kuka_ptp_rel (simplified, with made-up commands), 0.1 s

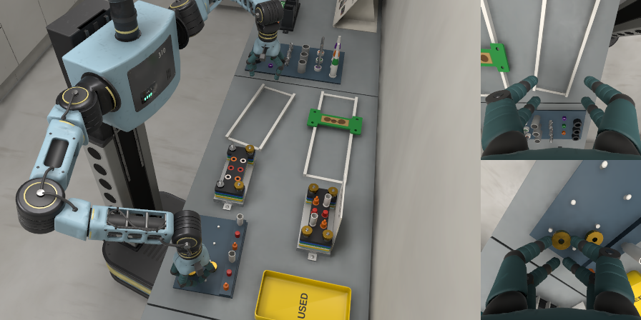R joints 87 71 -105 104 84 -73 -24, 442 -347 42, 0 0 -100, 52 85 0, 22, tips 19 -19 131, 19 20 131, -19 10 128, -19 -9 128. L joints 111 104 -104 140 -88 98 -128, 296 354 171, 0 0 -100, -96 -27 0, 67, tips 19 41 131, 19 -41 131, -19 -41 131, -19 41 131. Torso joints 730. Base. Camera 798 -768 1115, -31 58 -75, 88 47 1

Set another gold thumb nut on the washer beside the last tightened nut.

R: PTP_REL {A1 3.17, A2 -1.37, A3 -1.74, A4 2.69, A5 0.85, A6 -1.11, A7 4.82}
R: GRIP(7.6)
L: PTP_REL {A1 -0.10, A2 -0.14, A3 0.43, A4 -0.11, A5 0.31, A6 0.18, A7 0.03}
L: GRIP(67.6)
SET_torso({t1 -1.7})
